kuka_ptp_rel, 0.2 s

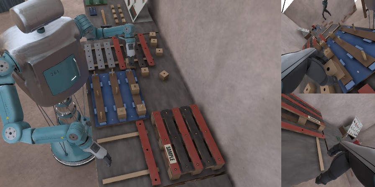R joints 52 28 -50 87 34 -71 32, 581 -160 149, 0 0 -100, 98 20 0, 82, tips 15 -2 125, 21 95 126, 4 95 126. L joints -31 28 57 123 80 -93 -52, 213 455 149, -1 0 -100, -81 58 1, 45, tips 15 -15 124, 21 -74 125, 4 -75 125. Torso joints 417. Base. Camera 988 -410 1245, -38 50 -78, 76 65 5

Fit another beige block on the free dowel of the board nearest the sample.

R: GRIP(82.3)
L: PTP_REL {A1 -0.06, A2 -0.65, A3 -0.13, A4 0.10, A5 -0.21, A6 0.48, A7 -0.66}
L: GRIP(29.6)
